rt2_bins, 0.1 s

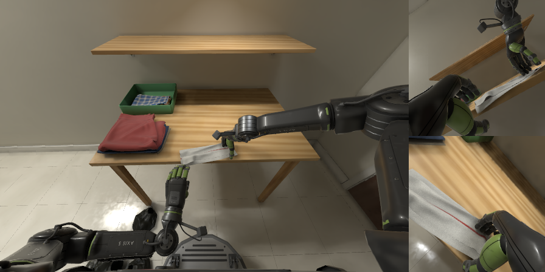R 501 -110 27, -15 -3 -99, 96 23 -15, 68, tips 15 5 125, 21 88 126, 4 88 126, -13 88 121, -28 91 109. L 376 71 12, 84 -13 -53, -54 -2 -84, 52, tips 15 -13 124, 21 -80 125, 4 -80 126, -13 -81 122, -28 -83 110. Base. Head 0 46. Camera 102 0 534, 70 0 -72, 0 -100 0

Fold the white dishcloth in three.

0 128 128 128 128 128 127 74 128 128 128 128 128 128 128 128 128 128 128 128 128 128 128 128 128 128 128 128 128 118 128 128 128 128 128 128 128 128 128 128 128 128 128 128 128 128 128 128 128 128
